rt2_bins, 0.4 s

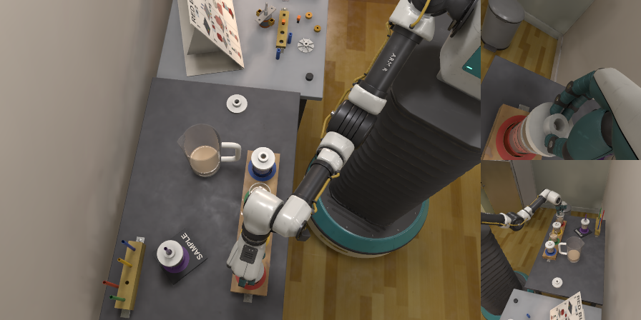R 664 -208 159, 0 0 -100, 97 24 0, 22, tips 15 27 124, 24 64 125, 6 65 125, -10 43 56, -22 41 51. Base. Camera 791 -155 1275, -30 -20 -93, -56 83 0

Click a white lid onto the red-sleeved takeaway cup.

0 128 128 108 129 129 128 235 128 128 128 128 128 128 128 128 128 128 128 128 128 128 128 128 128 128
